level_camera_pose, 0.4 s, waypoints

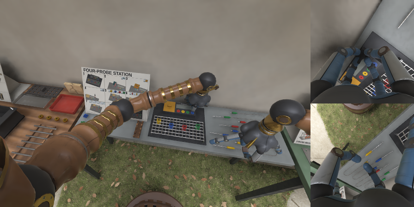R 409 637 259, 0 100 0, 16 0 99, 15, tips 0 -18 163, 146 0 158, 0 18 163, -146 0 158. L 253 704 580, 5 96 29, 93 6 -36, 23, tips 0 21 178, 22 1 179, 0 -21 179, -22 0 179. Base. Camera 765, 0 77 64, 100 0 0
R602659315500600500516500599015t500500500i500500500m500500500r500500500 L563676395505596529593506464023t500500500i500500500m500500500r500500500 B500500500

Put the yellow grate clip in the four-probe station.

R602659315500600500516500599016i501500500m500501500r499500500 L563676395505595529593507464014t500496501i494500500m500505500r505500500
